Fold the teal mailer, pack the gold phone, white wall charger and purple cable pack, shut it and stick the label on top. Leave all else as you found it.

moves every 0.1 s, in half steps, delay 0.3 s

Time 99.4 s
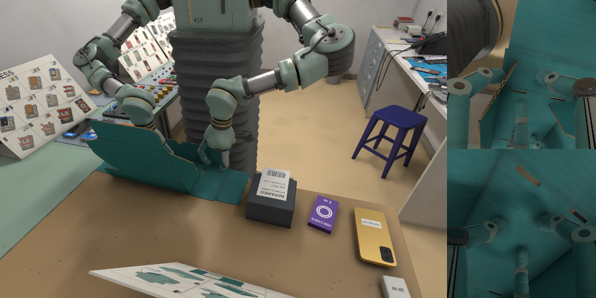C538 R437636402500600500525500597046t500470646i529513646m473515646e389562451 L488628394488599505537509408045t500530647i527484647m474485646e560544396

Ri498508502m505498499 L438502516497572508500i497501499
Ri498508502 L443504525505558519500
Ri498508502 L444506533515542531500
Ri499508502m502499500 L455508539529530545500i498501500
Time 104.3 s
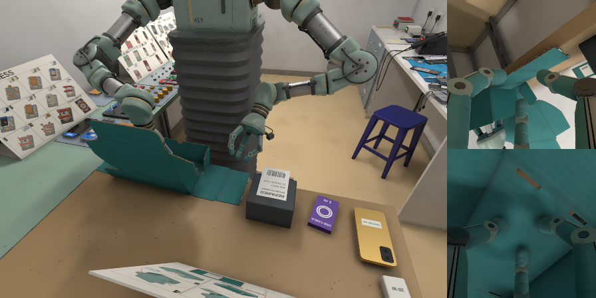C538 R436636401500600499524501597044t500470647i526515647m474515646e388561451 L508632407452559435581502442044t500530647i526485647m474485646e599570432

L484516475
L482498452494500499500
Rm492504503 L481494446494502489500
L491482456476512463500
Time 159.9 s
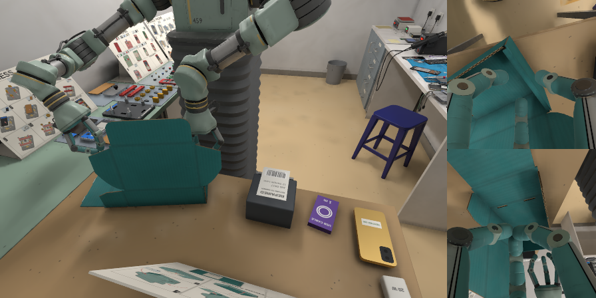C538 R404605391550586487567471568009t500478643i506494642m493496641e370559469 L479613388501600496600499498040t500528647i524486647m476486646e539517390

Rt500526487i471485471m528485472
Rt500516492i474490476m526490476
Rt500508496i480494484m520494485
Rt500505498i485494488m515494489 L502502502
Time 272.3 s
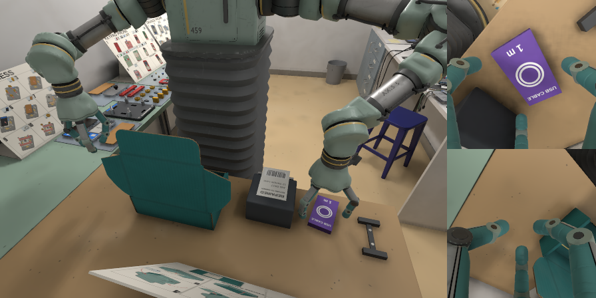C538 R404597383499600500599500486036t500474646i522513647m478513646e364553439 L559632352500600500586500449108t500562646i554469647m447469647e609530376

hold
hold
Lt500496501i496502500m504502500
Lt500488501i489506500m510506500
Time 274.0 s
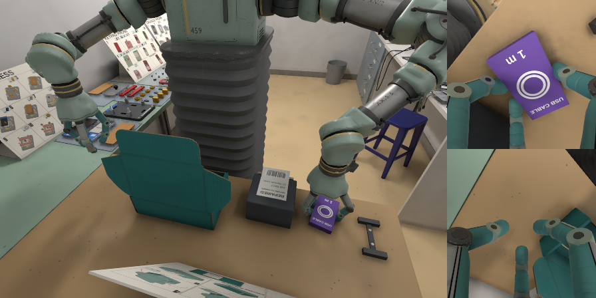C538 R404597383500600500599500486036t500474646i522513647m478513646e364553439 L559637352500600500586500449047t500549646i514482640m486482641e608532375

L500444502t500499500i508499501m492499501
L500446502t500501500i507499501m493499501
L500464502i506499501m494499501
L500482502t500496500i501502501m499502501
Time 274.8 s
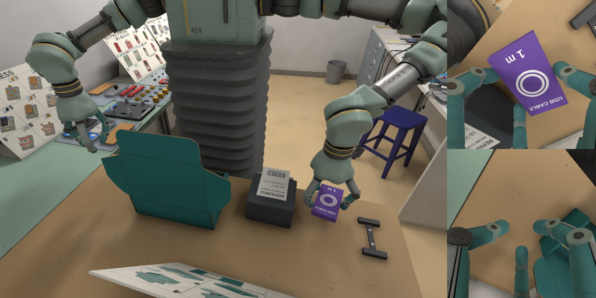C538 R404597384499600500599500486036t500474646i522513647m478513646e364553439 L559624352500600500586500449069t500551647i532479646m468479646e612527378

L499438504500506500500i501501500
L481412515500516498500m499501500
L451412538503530496500
L419434561503542494500e457474452
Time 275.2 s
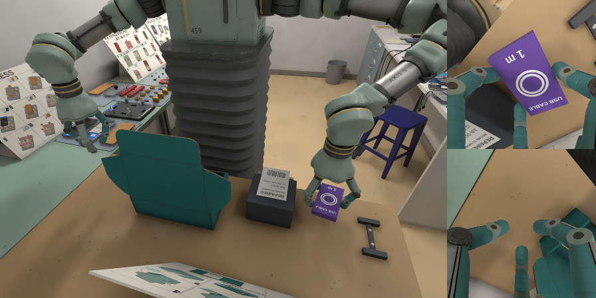C538 R404597383499600500599500486036t500474646i522513647m478513646e364553439 L559622352500600500585500448069t500550647i532479647m468479647e612526379

L398462576505548495500i501501500e425484426
L389486583505550495500e401496412
L388496586507552495500e378506408
L386498584507552495500e357508409
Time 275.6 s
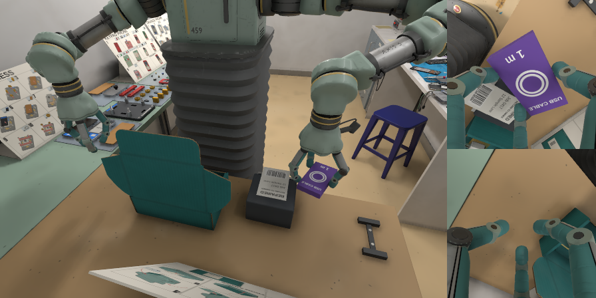C538 R405596384499600500599501486036t500474646i522513647m478513646e364553439 L549608360502600501573499431069t500550647i532479647m468479647e611521377

L381496577507552497500
L375498558506554499500
L369498529504556503500
L367498496503554507500
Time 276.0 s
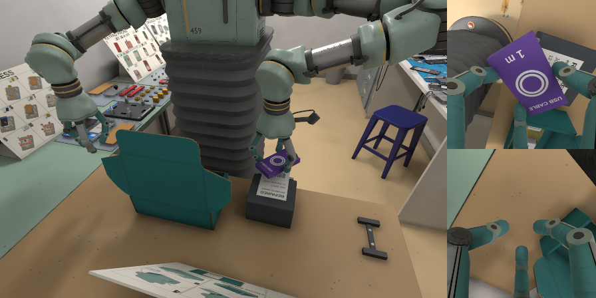C538 R404597383499600500599500486036t500474646i522513647m478513646e364553439 L527607375506600503545500411069t500550647i532479647m468479647e589520360

L370498468501552508500
L375498450498550510500
L378500445496550510500
L395514452496546510500
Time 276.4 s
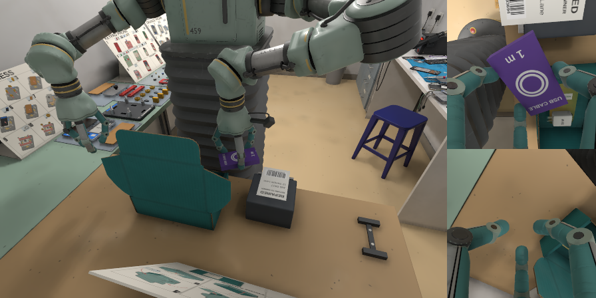C538 R404597384500600500599500486036t500474646i522513647m478513646e364553439 L501607379506600503511503401069t500550647i532479647m468479647e559522349

L423536465497536508500
L457554480499522506500
L485560491499510504500
L500566498
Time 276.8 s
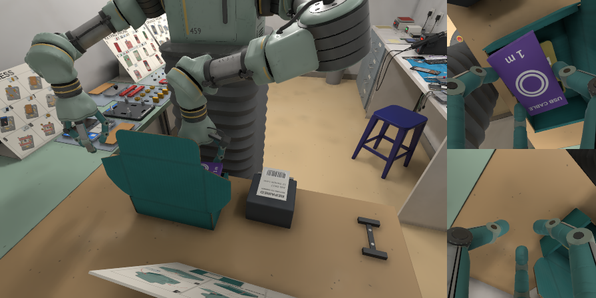C538 R404597384500600500599500486036t500474646i522513647m478513646e364553439 L479609369502600501479501402069t500550647i532479647m468479647e542524348

L506574501
L504572503
L502560502
L502542500
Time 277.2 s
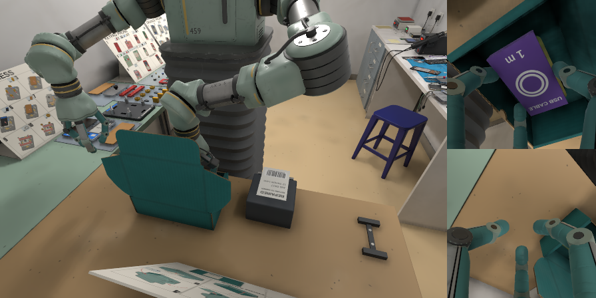C538 R404597384500600500599500486036t500474646i522513647m478513646e364553439 L475621367500600501472501404069t500550647i532479647m468479647e538534350

L502528500
L504514503
hold
L504500503
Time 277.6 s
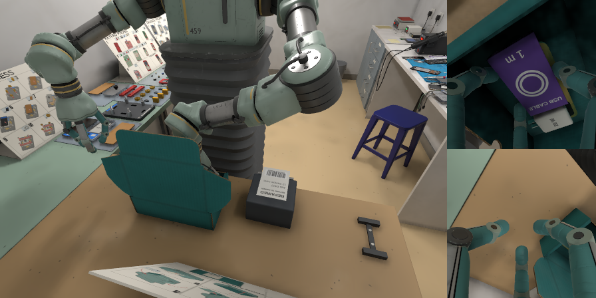C538 R404597384500600500599500486036t500474646i522513647m478513646e364553439 L475633367500600501472501404069t500550647i532479647m468479647e537544352

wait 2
Lt500499500m500501500
Lt500501500i499500500m501500500
Lt500502500i501499500m499499500
Lt500503500i503498500m497498500
Lt500504500i504498500m496498500
Lt500507500i511495500m488494500
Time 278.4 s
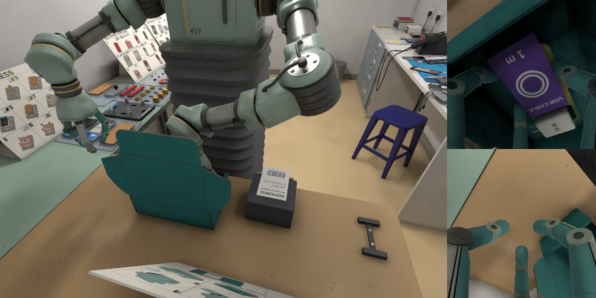C538 R404597384500600500599500486036t500474646i522513647m478513646e364553439 L475634367500600500472500404070t500551647i533478646m468479647e537546352

Lt500504500i512495500m484493500
Lt500500499m485494500
L502498500t500497500m494498500
Li502500500m500501500
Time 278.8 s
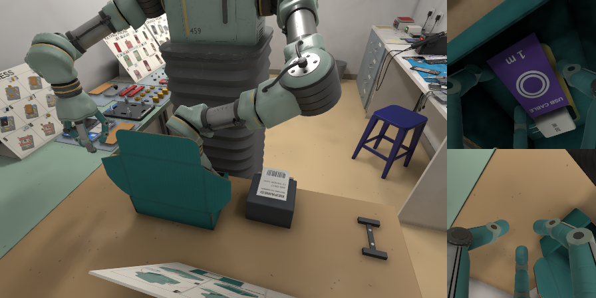C538 R404597384500600500599500486036t500474646i522513647m478513646e364553439 L475634367500600500472500404085t500557647i540475647m460475647e537546352

L502490500
L502476502m502501500
L502448502
L502416500
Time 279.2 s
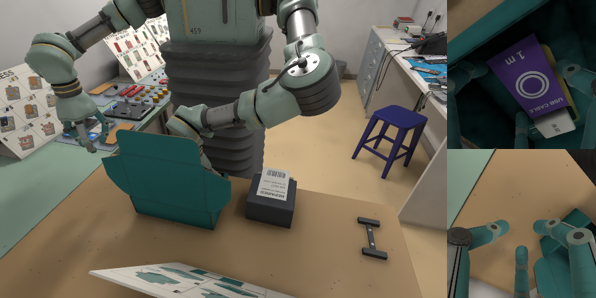C538 R404597384500600500599500486036t500474646i522513647m478513646e364553439 L475634367500600500472500404094t500555647i546473647m451472647e537546353

L502400500
L504400501
L504426503
L502458502
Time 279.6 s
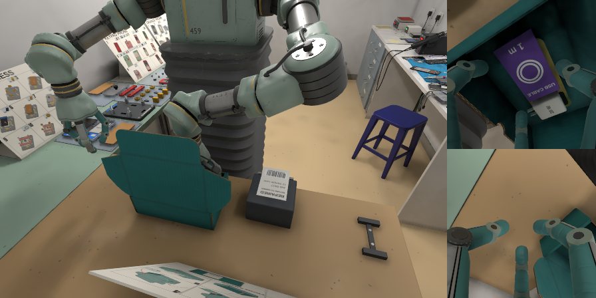C538 R404597384500600500599500486036t500474646i522513647m478513646e364553439 L475623367499600500472500404093t500555647i547473647m452472647e538539351

hold
hold
hold
hold
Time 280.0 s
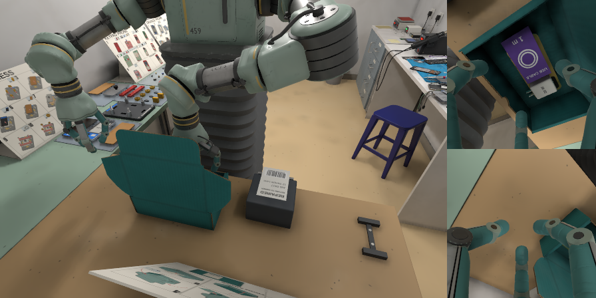C538 R404597384500600500599500486036t500474646i522513647m478513646e364553439 L475611367500600500472500404093t500555647i547473647m452472647e539528349

hold
L504498501
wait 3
L504498503 B499500500
B491500500
L504498503 B477500499
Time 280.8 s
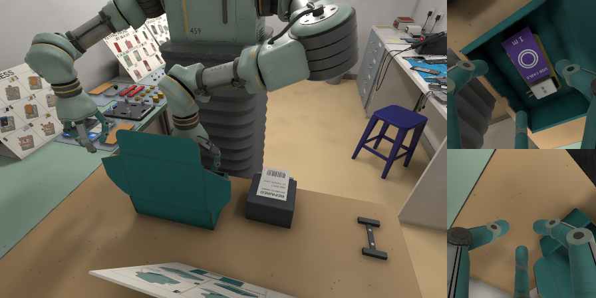C538 R404597384500600500599500486036t500474646i522513647m478513646e364553439 L475611367500600500472500404093t500555647i547473647m452472647e538528349

B462501499
B451501499
B446501499
B447501498
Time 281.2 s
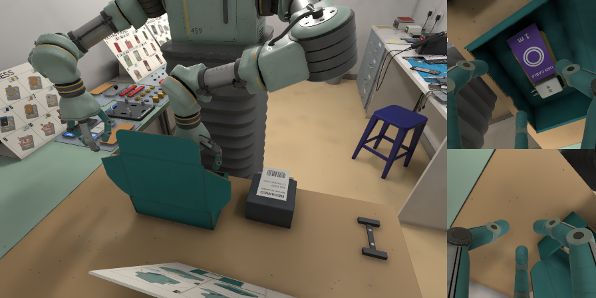C538 R405598388500600500599500486036t500474646i522513647m478513646e365553444 L476612372500600501472501404093t500555647i547473647m452472647e540528353

B453501498
B465500499
B481500500
hold
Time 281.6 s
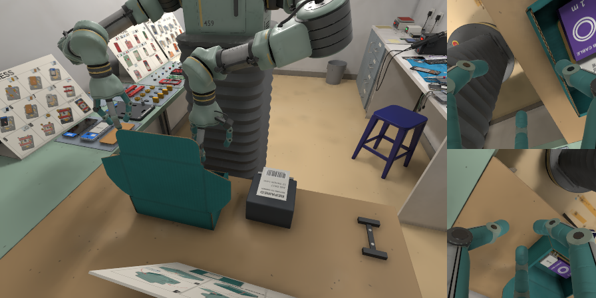C538 R413596414499600499599501486036t500474646i522513647m478513646e372553465 L485610397500600499471499404093t500555647i547473647m452472647e547527374

hold
hold
hold
hold
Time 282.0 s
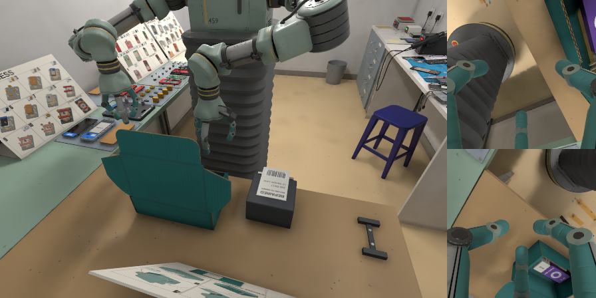C538 R415597419500600499599500486036t500474646i522513647m478513646e375554474 L486611402500600500471500404093t500555647i547473647m452472647e549528383

hold
hold
hold
hold
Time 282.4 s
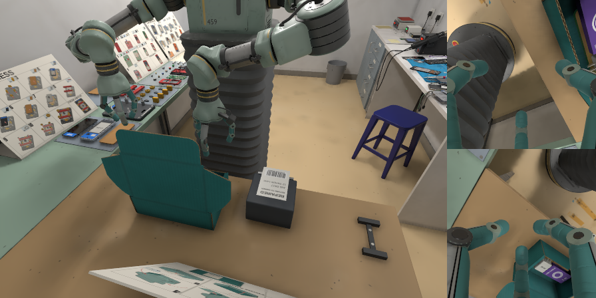C538 R415597419500600500599500486036t500474646i522513647m478513646e375553474 L486611402500600500471500404093t500555647i547473647m452472647e549528383

hold
hold
Rt500496500i504502500m496502500 L506488489496478513500t500497500i496502500m503502500
R508498501500498500500 L511480471491454527500t500489500i490506500m510506500
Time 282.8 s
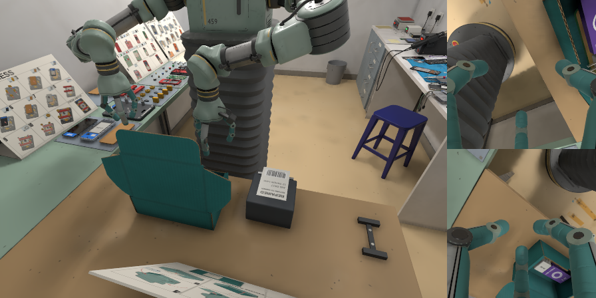C538 R415597418500600500599500486036t500474646i522513647m478513646e375553474 L486611401500600500471500404093t500555647i547473647m452472647e549528383

R530504489497484495500 L516472454489434539500t500489500i490506500m510506500
R560510472493470491500 L517470448492426545500t500489500i490506500m510506500
R584516459490456486500 L516468442500424551500t500488500i490506500m510506500
R595518453486450485500e562568456 L516470442505426556500t500488500i490506500m511506500
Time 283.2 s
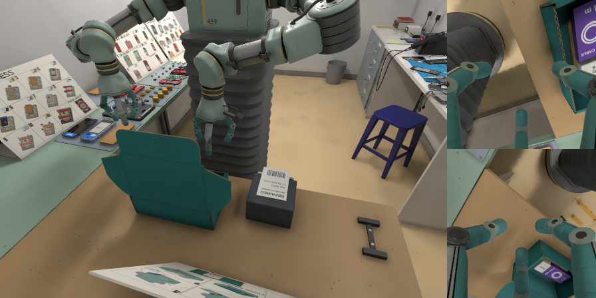C538 R415597418500600500599500487043t500470646i525514647m475515646e375553474 L486609398489599496490495401080t500548647i541476647m458476647e555528382

R599522454484446485500e574576460 L516468440510430559500t500496499i496503499m505503499
R599522454482446485500e581576463 L516468440516432564500t500486496i483510494m517510494
R599520454482446485500e587572466 L515464438523438565500t500497499i497501499m503502499
R599522454480446486500 L515466438529442568500t500487496i486508495m514508495
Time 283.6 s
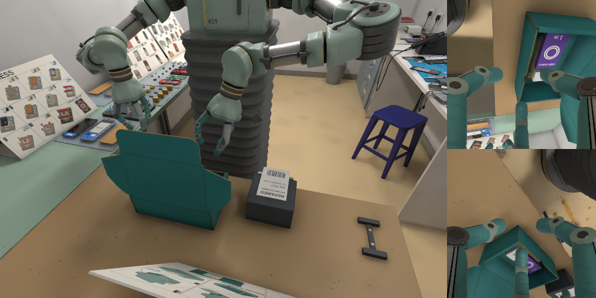C538 R431601410510599494598491516044t500470646i526515647m474515646e383562467 L488603386462591484540500409052t500534647i529483647m470483647e576532385

R599522454478448488500 L515466434537450569500t500503502i505497503m495497503
R593522455475450490500 L515468436539458568500m495497503
R571516465479462492500e581548487 L511472449534472552500
R548510478487474494500e560534492 L506480466525484535500
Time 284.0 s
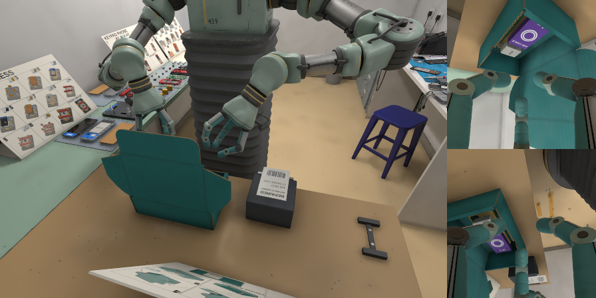C538 R451605401523597489585486551044t500470646i526515647m474515646e399576461 L490597373435572476566538435028t500523644i518490643m481489643e596542394

R531504487490482496500 L501484480518492523500t500501500
R526504490490486496500 L499488482517494521500
R526504490490486496500 L501488482517494521500e497478491
R526504488490486496500 L503486482517492521500
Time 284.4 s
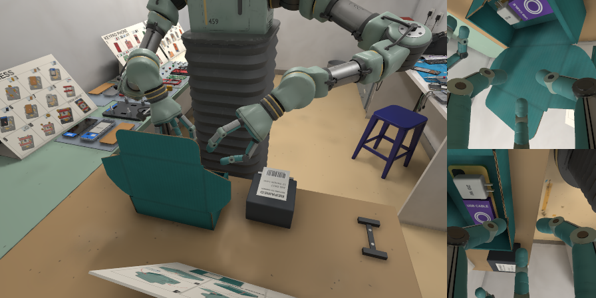C538 R464608394531594484569489571044t500470646i526515647m474515646e414585458 L492592364419554477558569457043t500529647i525485647m474485647e604545401

R529504487490484496500 L503486480517492519500
R531506487490484498500 L502488478519494519500
R531506487490484498500 L500486478521498520500
R531504487490484498500e539512495 L501484480523500520500
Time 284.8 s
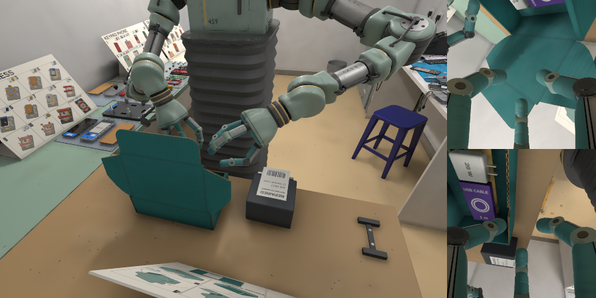C538 R470609391535592482562492578044t500470646i526515647m474515646e420587457 L493590360413545478549581469043t500530647i526485647m474485647e605542400

R531504487490484496500 L501482480523500520500
R531506487489484496500 L502484478523500520500
R535506486489482496500 L502484474525500522500
R548510478482476497500 L505478460536504528500e457554503
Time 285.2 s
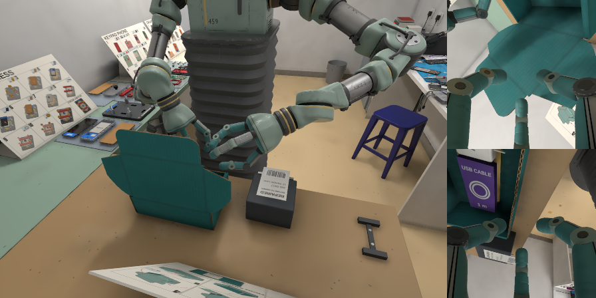C538 R476611388538590481553496585044t500470646i526515647m474515646e426590456 L493587355408536483539590482043t500530647i526485647m474485647e605550403

R555510473480472497500 L506474454544508530500e440556496
R541508483484480497500 L504480466533506522500
L502490488
R502498502498498500500
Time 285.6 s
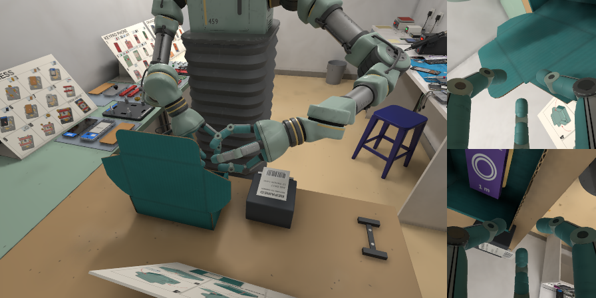C538 R484613384543588478540503592044t500470646i526515647m474515646e433591456 L494584348403524490524597501043t500530647i526485647m474485647e601559405

hold
hold
hold
L498496502500500500500
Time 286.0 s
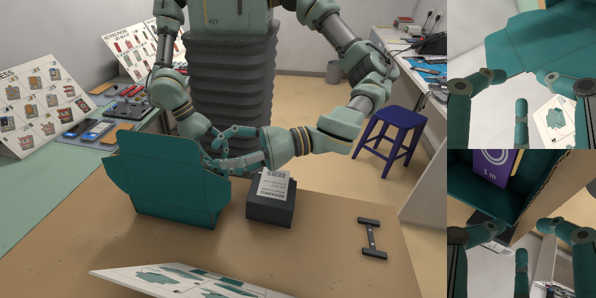C538 R488614382545586477534507594044t500470646i526515647m474515646e438592455 L495582345402518494517598511043t500530647i526485647m474485647e595563404

L498496502
R500496502
hold
hold
